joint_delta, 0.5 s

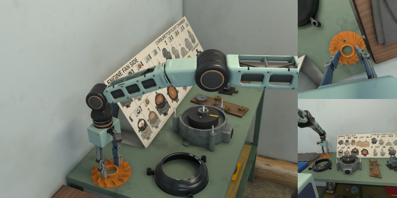R joints -20 80 -10 32 10 68 25, 695 211 36, 0 0 -100, 17 98 0, 59. Torso joints 411. Base. Camera 139 925 807, 41 -76 -50, -90 -44 -6

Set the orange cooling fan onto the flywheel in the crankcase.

R500508501498500494500500 B500500500
